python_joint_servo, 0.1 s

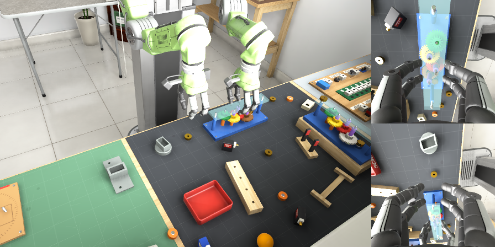R joints -3 -22 50 91 80 -164 -94, 416 -156 137, 1 9 -100, -100 9 0, 34, tips 19 -25 146, 18 25 146, -18 24 147, -18 -24 147. L joints -25 -22 63 64 48 -132 73, 424 37 89, 0 0 -100, -100 1 0, 38, tips 19 26 146, 18 -27 146, -18 -27 146, -18 26 145. Torso joints 723. Base. Camera 952 -526 688, -61 39 -69, 50 87 6
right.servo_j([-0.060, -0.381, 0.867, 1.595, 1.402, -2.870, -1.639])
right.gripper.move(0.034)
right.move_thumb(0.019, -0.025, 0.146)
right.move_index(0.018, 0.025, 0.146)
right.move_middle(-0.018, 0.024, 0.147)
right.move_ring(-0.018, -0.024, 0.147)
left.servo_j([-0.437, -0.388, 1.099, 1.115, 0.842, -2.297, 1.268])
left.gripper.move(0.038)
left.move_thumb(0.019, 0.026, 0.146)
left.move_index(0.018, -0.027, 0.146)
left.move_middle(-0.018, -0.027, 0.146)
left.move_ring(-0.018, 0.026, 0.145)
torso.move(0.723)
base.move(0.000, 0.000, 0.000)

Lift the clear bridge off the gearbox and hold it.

right.move_middle(-0.018, 0.025, 0.147)
left.servo_j([-0.437, -0.415, 1.188, 1.098, 0.898, -2.379, 1.324])
left.gripper.move(0.023)
left.move_thumb(0.019, 0.003, 0.137)
left.move_index(0.018, 0.007, 0.131)
left.move_middle(-0.018, 0.007, 0.132)
left.move_ring(-0.018, -0.007, 0.132)
